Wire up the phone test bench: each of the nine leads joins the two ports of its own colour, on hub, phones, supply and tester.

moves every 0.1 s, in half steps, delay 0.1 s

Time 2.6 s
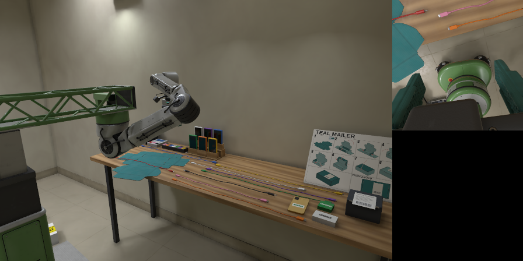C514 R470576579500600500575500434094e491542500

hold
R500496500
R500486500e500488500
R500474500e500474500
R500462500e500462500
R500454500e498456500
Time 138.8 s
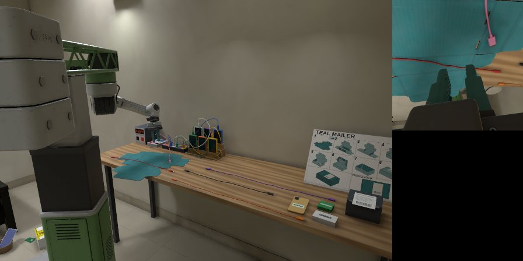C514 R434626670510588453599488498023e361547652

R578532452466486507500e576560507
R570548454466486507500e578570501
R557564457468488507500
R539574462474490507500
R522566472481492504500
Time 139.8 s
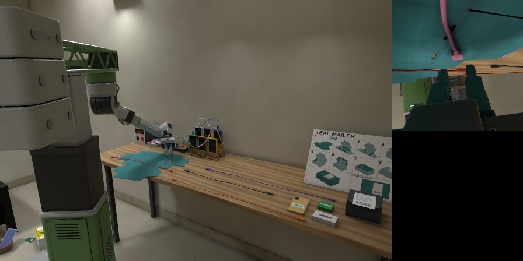C514 R454647655512564424599500516023e389575650

hold
hold
R500500502
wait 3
R502512490
R504526482500502500500
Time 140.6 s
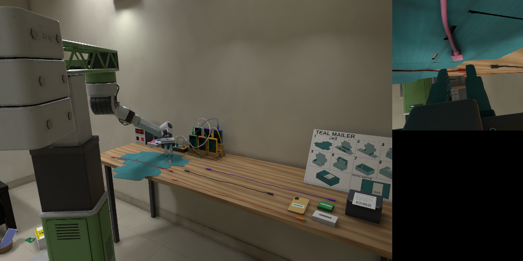C514 R454647655512565425599500516023e389574650

R506530481
R505524487
R502512492
R501504496
hold
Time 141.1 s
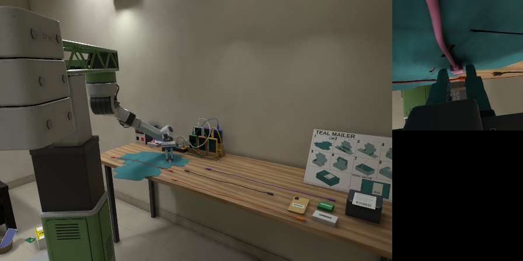C514 R455653652512564424599500515023e390578649

hold
R500500500
R500504500
R500510500
R500510500
R500500498
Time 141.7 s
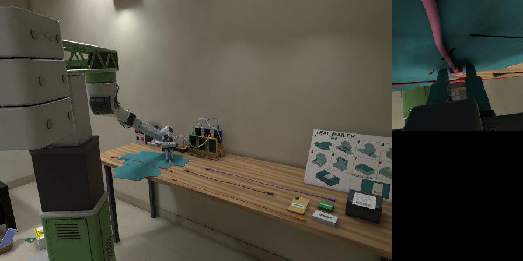C514 R455653652512564424599500515023e391579648

hold
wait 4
R500500500500500500477
hold
hold
hold
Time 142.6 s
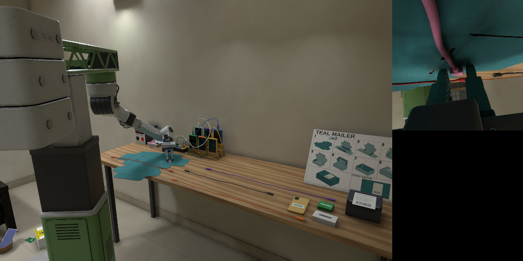C514 R455653651512564424599500515022e391579648

hold
hold
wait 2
R496474501504502499500
R491448504509504498500
R477432511517506496500
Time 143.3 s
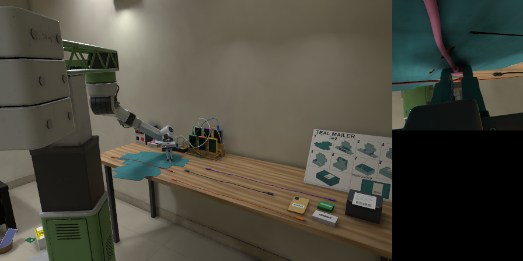C514 R455652651511565425599500515015e389578649

R468430515526510493500e430424519
R461426520533514491500e429414517
R460430524535514491500e432416510
R461436530535514491500e440424503
R459442536535514491500e445430498
